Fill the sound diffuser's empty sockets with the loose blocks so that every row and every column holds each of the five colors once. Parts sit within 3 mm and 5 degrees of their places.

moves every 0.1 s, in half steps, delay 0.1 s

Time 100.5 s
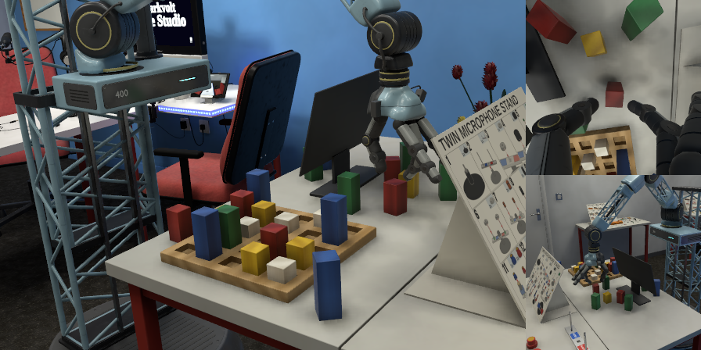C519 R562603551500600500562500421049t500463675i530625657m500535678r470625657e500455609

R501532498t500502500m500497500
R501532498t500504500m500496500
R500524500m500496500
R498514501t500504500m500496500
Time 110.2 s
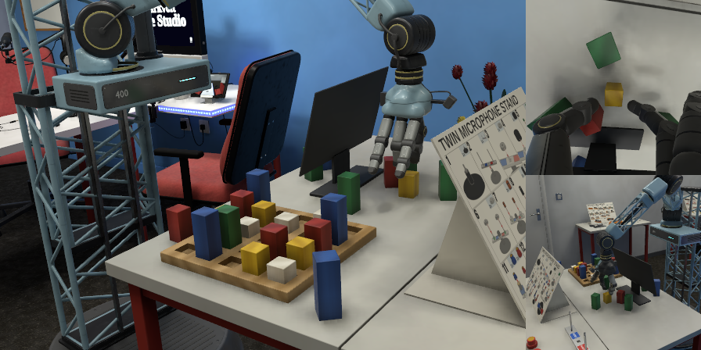C519 R575607575500600500443500418049t500463676i530622659m500535678r470623659e510467641

hold
hold
R498498501
hold
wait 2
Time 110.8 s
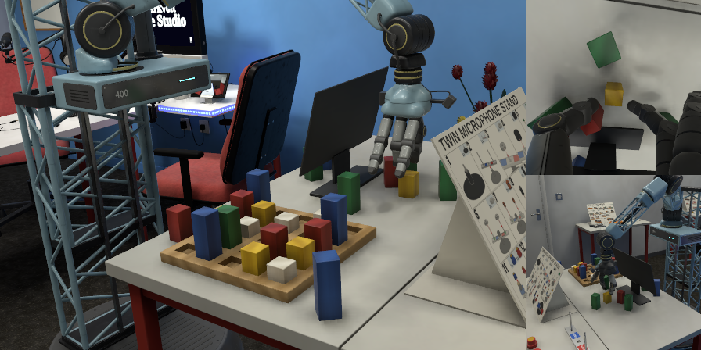C519 R575607575500600500443500418049t500463676i530622659m500535678r470623659e510467641

R501512498
R503524497499502498500t500501500i500503498m500498500r500502498
R501530498t500504500m500495500
R498526501500502500500
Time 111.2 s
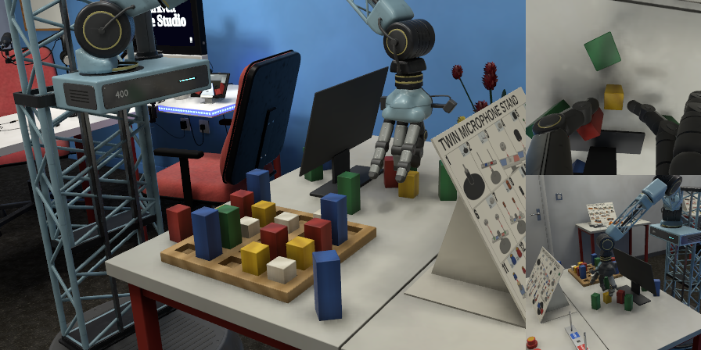C519 R575610575500600500443500418048t500463676i530623658m500534678r470622659e511468640

R500518500t500504500m500495500
R502510499t500504500m500495500
R499504498t500504500m500495500
Rt500504500m500495500
